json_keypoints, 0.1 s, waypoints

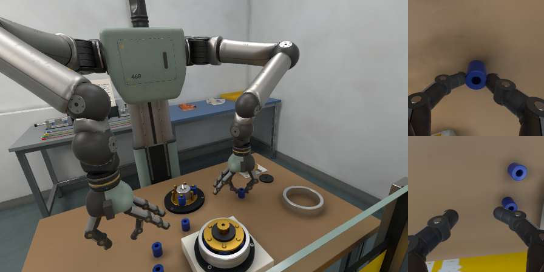R 561 -185 117, 0 0 -100, 0 100 0, 40, tips 0 -30 145, 23 103 129, 0 28 147, -23 103 129. L 433 218 36, 1 -1 -100, 44 90 0, 19, tips 0 19 144, 23 -94 136, 0 -17 146, -23 -94 136. Base. Camera 981 -124 494, -87 33 -36, 38 92 -6
{"right": {"points": [560.3, -185.5, 236.7, 560.9, -215.1, 116.7, 560.8, -155.2, 116.8], "thumb": [0.0, -29.7, 144.7], "index": [23.0, 102.8, 128.8], "middle": [0.0, 27.9, 146.7], "ring": [-23.0, 102.8, 128.8]}, "left": {"points": [431.8, 218.5, 156.4, 441.3, 235.2, 36.4, 424.2, 200.5, 36.5], "thumb": [0.0, 19.1, 143.9], "index": [23.0, -94.5, 136.0], "middle": [0.0, -17.3, 145.6], "ring": [-23.0, -94.4, 135.9]}, "base": [0.0, 0.0, 0.000]}

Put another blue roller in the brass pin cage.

{"right": {"points": [560.8, -184.5, 237.0, 560.6, -214.5, 117.0, 560.6, -154.8, 117.0], "thumb": [0.0, -30.0, 144.6], "index": [23.0, 102.9, 128.7], "middle": [0.0, 27.8, 146.1], "ring": [-23.0, 102.9, 128.7]}, "left": {"points": [427.9, 209.4, 176.4, 434.4, 219.8, 56.4, 423.4, 197.5, 56.5], "thumb": [0.0, 10.1, 140.8], "index": [23.0, -87.4, 140.5], "middle": [0.0, -1.8, 140.1], "ring": [-23.0, -87.3, 140.4]}, "base": [0.7, 0.0, 0.001]}
